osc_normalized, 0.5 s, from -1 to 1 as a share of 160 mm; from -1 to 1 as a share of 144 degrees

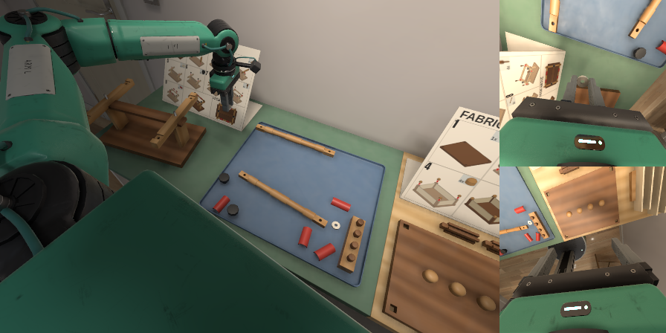R 462 -320 387, 0 0 -100, 0 -100 0, 110. L 564 470 177, 0 0 -100, -97 -26 0, 23. Base. Head 37 53. Camera 115 45 652, 48 36 -80, 60 -80 0

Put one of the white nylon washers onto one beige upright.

[0.000, 0.002, 0.000, 0.000, 0.000, 0.000, -1.00, -0.500, 0.446, 0.240, -0.002, -0.003, 0.010, 0.99, 0.000, 0.000, 0.000, 0.000, 0.000]
